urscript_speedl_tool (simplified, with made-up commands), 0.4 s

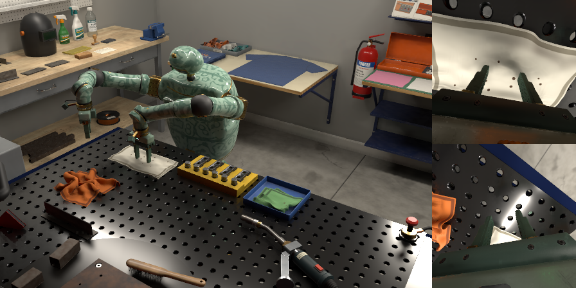R -570 913 1825, 0 100 1, -18 -1 98, 44. L -319 1005 1766, 0 100 0, -83 0 56, 58. Base. Camera 1026, 0 47 88, 100 -1 0

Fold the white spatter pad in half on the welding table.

right: speedl(in_tool([0.000, 0.000, 0.000, 0.00, 0.00, 0.00]), a=5)
right: rq_move(152)
left: speedl(in_tool([0.000, 0.001, 0.011, 0.00, 0.02, 0.00]), a=5)
left: rq_move(155)
set_base([0.000, 0.000, 0.000])
